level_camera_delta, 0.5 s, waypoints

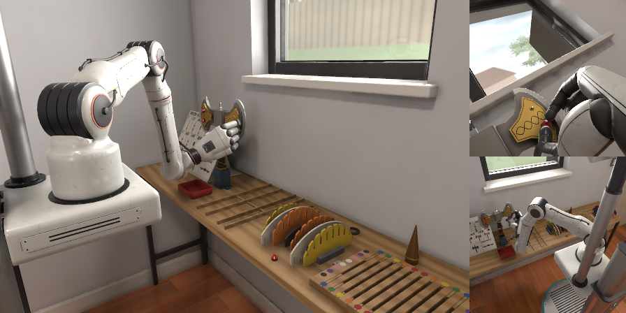R -10 274 1319, 58 -15 80, 66 -49 -57, 3, tips 25 48 155, 26 81 157, 10 64 89, -15 61 79, -32 60 72. Base. Camera 555, -1 29 96, 100 4 0

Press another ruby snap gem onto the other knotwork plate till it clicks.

R501500502500498500497t500507497i500494497m500500500r501500500l501499500 B500500500
